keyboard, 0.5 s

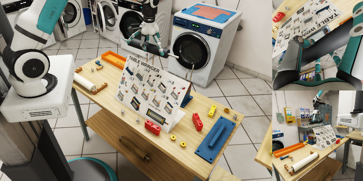R 62 539 965, -1 100 -1, 60 1 80, 57, tips 0 -27 146, 110 -36 130, 24 34 150, -24 34 150, -112 -36 129. Base. Camera 879, 0 67 75, 100 1 0

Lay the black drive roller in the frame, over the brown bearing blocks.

> d107 f34 w5 e3 x15
